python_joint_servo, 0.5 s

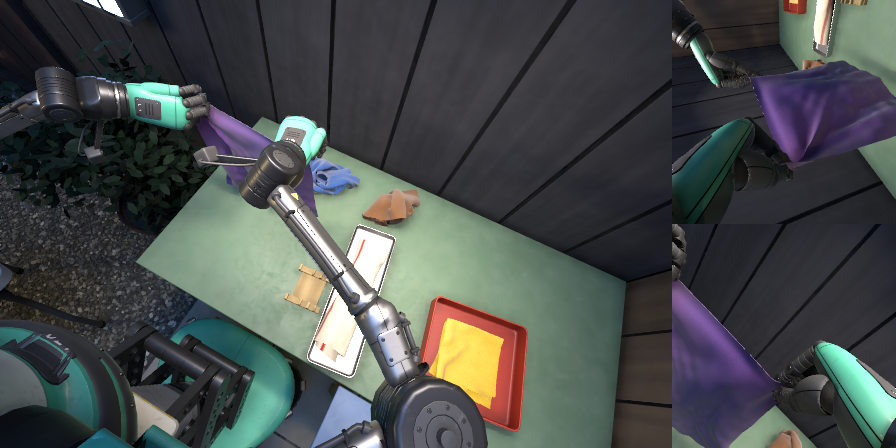R joints 88 50 -78 116 43 -64 59, 558 -90 1078, 32 7 -95, 91 24 32, 0, tips 16 45 125, 26 52 126, 4 49 126, -13 47 122, -28 49 109. L joints 49 57 -40 119 59 -47 -53, 560 147 1074, 83 7 -55, -8 100 1, 0, tips 12 -43 125, 18 -51 126, 3 -50 127, -13 -47 121, -27 -49 109. Torso joints 286. Base. Camera 238 -305 1560, 41 15 -90, 45 -89 5
right.servo_j([1.530, 0.877, -1.370, 2.026, 0.745, -1.113, 1.024])
right.gripper.move(0.000)
right.move_thumb(0.016, 0.045, 0.125)
right.move_index(0.026, 0.052, 0.126)
right.move_middle(0.004, 0.049, 0.126)
right.move_ring(-0.013, 0.047, 0.122)
right.move_little(-0.028, 0.049, 0.109)
left.servo_j([0.856, 0.996, -0.695, 2.086, 1.032, -0.819, -0.923])
left.gripper.move(0.000)
left.move_thumb(0.012, -0.043, 0.125)
left.move_index(0.018, -0.051, 0.126)
left.move_middle(0.003, -0.050, 0.127)
left.move_ring(-0.013, -0.047, 0.121)
left.move_little(-0.027, -0.049, 0.109)
torso.move(0.286)
base.move(0.000, 0.000, 0.000)

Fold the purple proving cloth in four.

right.servo_j([1.535, 0.795, -1.366, 1.856, 0.814, -1.079, 0.928])
right.move_thumb(0.017, 0.067, 0.115)
right.move_index(0.020, 0.036, 0.120)
right.move_middle(0.005, 0.043, 0.122)
right.move_little(-0.028, 0.050, 0.109)
left.servo_j([0.889, 0.904, -0.738, 1.932, 1.023, -0.766, -1.029])
left.move_thumb(0.018, -0.069, 0.114)
left.move_index(0.020, -0.036, 0.119)
left.move_middle(0.004, -0.041, 0.121)
